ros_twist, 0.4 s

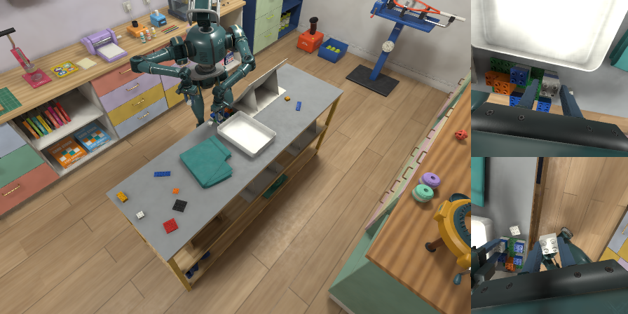R 386 -254 972, 0 0 -100, -65 -76 -1, 30. L 489 -89 867, -1 1 -100, 41 -91 -1, 42. Base. Camera 1717 -494 2114, -56 24 -80, 38 92 1

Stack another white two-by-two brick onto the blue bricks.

right_twist: {linear: {x: 0.000, y: 0.000, z: 0.000}, angular: {x: 0.00, y: 0.00, z: 0.00}}
right_gripper: {position: 0.022}
left_twist: {linear: {x: -0.004, y: 0.005, z: 0.042}, angular: {x: -0.03, y: -0.01, z: 0.00}}
left_gripper: {position: 0.042}
cmd_vel: {linear: {x: 0.000, y: 0.000}, angular: {z: 0.000}}
